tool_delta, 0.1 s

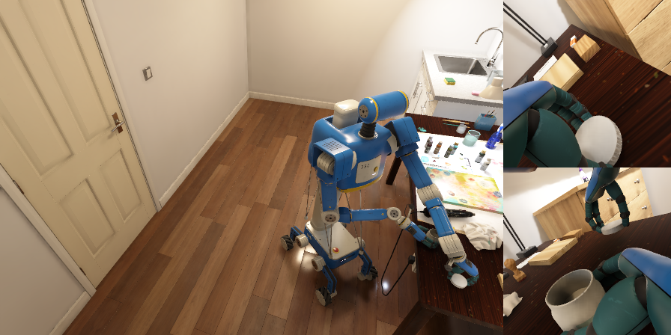R 901 1246 891, 92 39 -2, -3 0 -100, 57, tips 15 11 124, 21 82 125, 4 83 125. L 894 1223 651, 0 100 0, -94 0 35, 57, tips 15 -11 125, 21 -83 126, 4 -82 125. Base. Camera 1272, -1 65 76, 100 2 0

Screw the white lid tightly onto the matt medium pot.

R500500500500500500485t501522497i499484498m500490498 L468510481500500489486t501476497i499516498m500508499 B500500500
